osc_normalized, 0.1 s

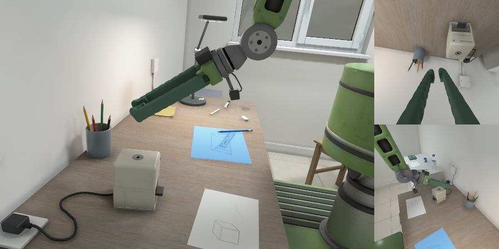R 242 -702 218, 6 -81 -58, 95 23 -22, 16. Camera 850 -493 438, -92 -13 -37, -17 98 8

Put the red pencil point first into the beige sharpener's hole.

[-0.084, -0.129, -0.053, -0.137, -0.026, -0.084, 0.78]
